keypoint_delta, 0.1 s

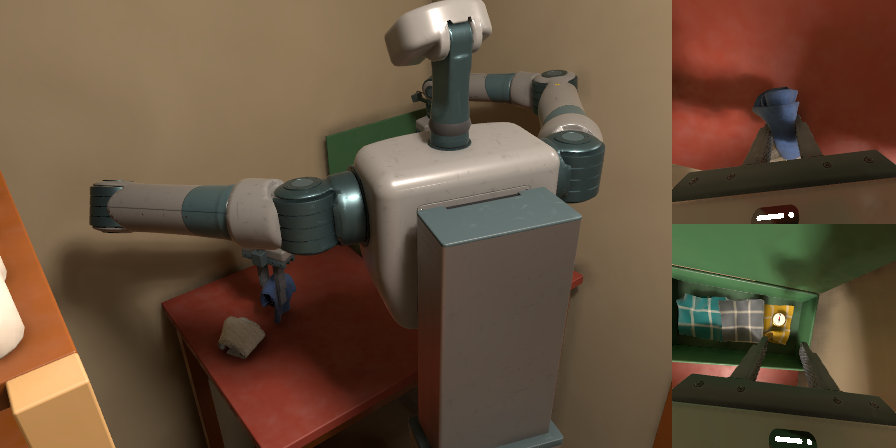R 257 769 1660, 4 98 19, 86 -13 50, 59. L -224 912 1217, 0 100 0, 86 0 -52, 34. Base. Camera 980, -4 50 86, 100 7 0

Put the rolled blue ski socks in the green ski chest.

R500500500 L505471504495500502504500499 B500500500
